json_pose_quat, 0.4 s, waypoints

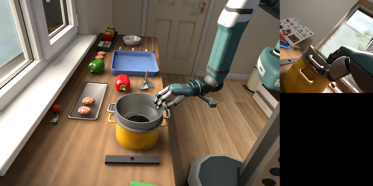R 475 377 131, 50 44 -75, 57 48 67, 7, tips 15 39 122, 21 59 125, 5 62 125. Base. Camera 342 959 583, 30 -78 -56, -91 -40 7
{"arm": {"position": [0.475, 0.377, 0.131], "rotation": [0.143, 0.394, 0.847, 0.326], "gripper": 0.007, "thumb": [0.015, 0.039, 0.122], "index": [0.021, 0.059, 0.125], "middle": [0.005, 0.062, 0.125]}, "base": [0.000, 0.000, 0.000]}

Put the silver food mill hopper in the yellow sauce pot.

{"arm": {"position": [0.475, 0.377, 0.138], "rotation": [0.143, 0.394, 0.847, 0.327], "gripper": 0.027, "thumb": [0.015, 0.024, 0.125], "index": [0.021, 0.066, 0.126], "middle": [0.004, 0.067, 0.125]}}
